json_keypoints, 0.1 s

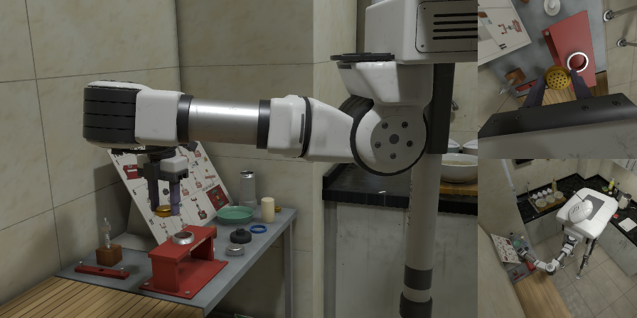R 622 -353 158, 1 -1 -100, -87 50 -2, 48. Base. Camera 408 644 501, 4 -97 -23, -100 -3 -4
{"arm": {"points": [620.4, -351.5, 278.2, 651.2, -369.8, 158.7, 592.4, -335.8, 157.7]}, "base": [0.0, 0.0, 0.000]}

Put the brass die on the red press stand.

{"arm": {"points": [594.6, -330.6, 274.3, 620.4, -345.9, 154.5, 570.0, -316.8, 154.1]}}
